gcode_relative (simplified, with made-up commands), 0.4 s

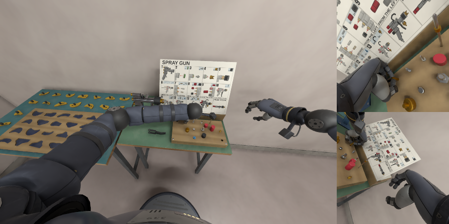R 546 -362 972, 41 1 -91, 72 61 33, 30, tips 15 24 125, 24 69 126, 6 69 125, -10 40 66, -22 39 59. L 566 -36 850, -1 17 -99, -100 -3 0, 0, tips 18 -36 106, 19 -53 108, 6 -43 67, -10 -41 60, -21 -40 54. Base. Camera 129 9 1394, 67 8 -74, 12 -99 0

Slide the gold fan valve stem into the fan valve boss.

T1 G91 G1 X0.0 Y0.0 Z0.0 A0.0 B0.0 C0.0 S30.0
T2 G91 G1 X3.8 Y6.3 Z45.0 A-6.4 B4.3 C2.6 S0.0
T2 M100 (thumb) -0.4 -1.0 -0.6
T2 M100 (middle) 0.0 -0.5 -1.2
T2 M100 (ring) -0.9 -1.2 -2.2
T2 M100 (little) -0.6 -0.1 -1.1
